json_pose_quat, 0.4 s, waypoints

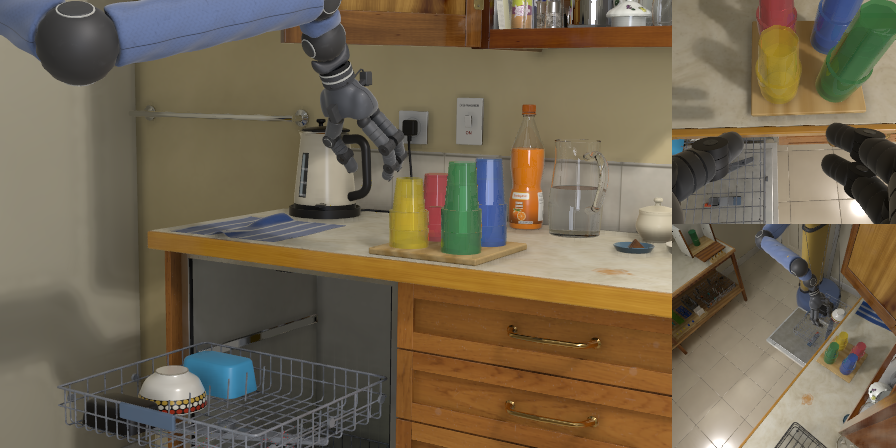R 672 -810 532, 51 3 -86, 7 -100 0, 71, tips 0 -48 176, 15 46 178, -15 46 178. Base. Camera -793 -2106 694, 72 68 -14, 69 -73 1
{"arm": {"position": [0.672, -0.810, 0.532], "rotation": [0.008, -0.963, -0.033, -0.267], "gripper": 0.071, "thumb": [0.000, -0.048, 0.176], "index": [0.015, 0.046, 0.178], "middle": [-0.015, 0.046, 0.178]}, "base": [0.000, 0.000, 0.000]}

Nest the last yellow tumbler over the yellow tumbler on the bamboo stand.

{"done": true}
